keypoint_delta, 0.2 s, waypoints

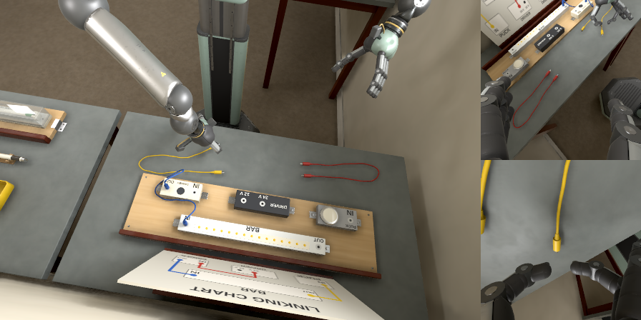R -48 814 492, 29 91 29, -61 -6 79, 22, tips 0 -21 129, 23 97 134, 0 19 131, -23 103 129. L 384 576 584, -47 73 -49, -52 23 83, 126, tips 0 76 145, 23 -74 147, 0 -74 147, -23 -74 147. Base. Camera 1722, 6 89 46, 100 -6 0

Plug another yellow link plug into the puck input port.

R500498500502501496498499504t500499500i500504497m500500500r500500500 L500500500500500500500500500 B500500500
